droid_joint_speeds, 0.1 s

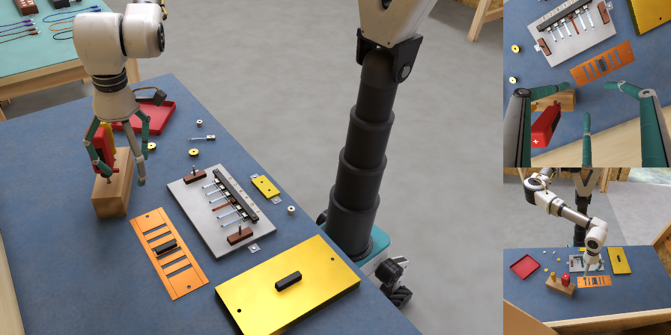R joints 88 23 -99 78 89 -80 27, 675 -98 202, 1 -1 -100, 88 47 1, 78, tips 0 -46 199, 39 23 200, -39 22 199. Torso joints 532. Base. Camera 885 591 808, -45 -59 -67, -79 61 0

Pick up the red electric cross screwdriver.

[0.15, 0.31, 0.10, -0.01, 0.08, -0.19, 1.05, 0.55, 0.000, 0.000, 0.000, 0.000, 0.000, 0.000, 0.000, 0.000, 0.000, 0.007, 0.000, 0.000, 0.00]
